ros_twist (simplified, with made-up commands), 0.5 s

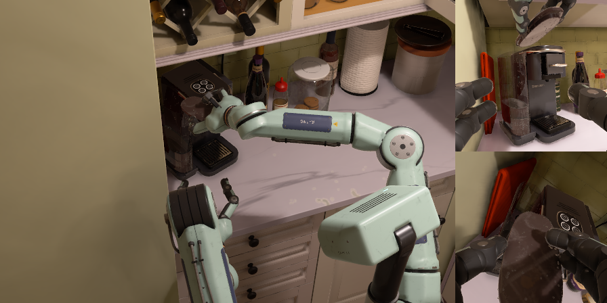R 806 2 336, 86 14 -49, 34 -87 36, 53, tips 0 -39 176, 15 26 176, -15 45 179. L 657 61 191, 94 -25 24, -26 -97 0, 88, tips 0 56 176, 15 -54 178, -15 -54 178. Camera -493 481 1493, 67 -28 -69, -39 -92 0

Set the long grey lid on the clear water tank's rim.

right_twist: {linear: {x: 0.031, y: 0.016, z: 0.006}, angular: {x: -0.01, y: -0.28, z: 0.03}}
right_gripper: {position: 0.037}
right_thumb: {thumb_x: 0.000, thumb_y: 0.000, thumb_z: 0.000}
right_index: {index_x: 0.000, index_y: 0.000, index_z: 0.000}
right_middle: {middle_x: 0.000, middle_y: 0.000, middle_z: 0.000}
left_twist: {linear: {x: 0.000, y: 0.000, z: 0.000}, angular: {x: 0.00, y: 0.00, z: 0.00}}
left_gripper: {position: 0.088}
left_thumb: {thumb_x: 0.000, thumb_y: 0.000, thumb_z: 0.000}
left_index: {index_x: 0.000, index_y: 0.000, index_z: 0.000}
left_middle: {middle_x: 0.000, middle_y: 0.000, middle_z: 0.000}
